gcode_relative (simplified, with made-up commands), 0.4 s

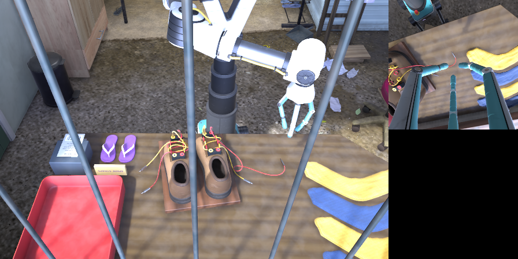R 545 114 994, 0 0 -100, 83 56 0, 32, tips 0 -22 202, 20 12 203, -19 11 202. Base. Camera 1298 -304 1835, -69 8 -72, 14 99 -2

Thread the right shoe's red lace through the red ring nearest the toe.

G91 G1 X-0.1 Y-0.3 Z-12.0 A0.0 B0.0 C0.0 S16.8
M100 (thumb) 0.0 4.9 -1.3
M100 (index) -5.1 -2.9 -1.6
M100 (middle) 5.1 -2.3 -1.3
